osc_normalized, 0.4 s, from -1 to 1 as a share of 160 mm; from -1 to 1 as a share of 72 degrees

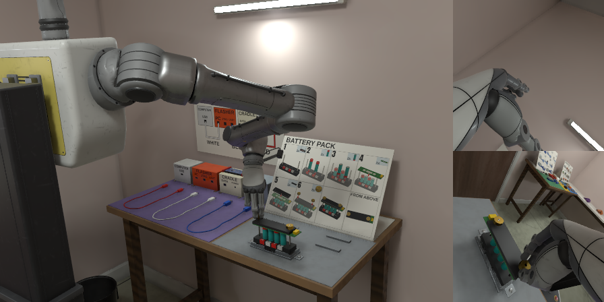R 482 -277 110, -2 0 -100, -89 -45 2, 14, tips 16 36 134, 25 65 135, 7 65 135, -11 46 60. L 514 351 608, 81 -56 17, -47 -80 -36, 104, tips 9 10 133, 25 -112 135, 7 -113 135, -11 -113 131. Base. Camera -581 -920 662, 79 56 -27, 56 -82 -6

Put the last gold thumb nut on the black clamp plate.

[0.001, 0.004, -0.023, 0.000, 0.000, 0.000, 0.99, -0.006, -0.014, 0.005, -0.003, 0.009, 0.001, -0.004, 0.008, 0.007, 0.000, 0.000, 0.000, 0.000, 0.000, 0.000, 0.000, 0.000, 0.000, -1.00, 0.000, 0.000, 0.000, 0.000, 0.000, 0.000, 0.000, 0.000, 0.000, 0.000, 0.000, 0.000, 0.000, 0.000, 0.000]
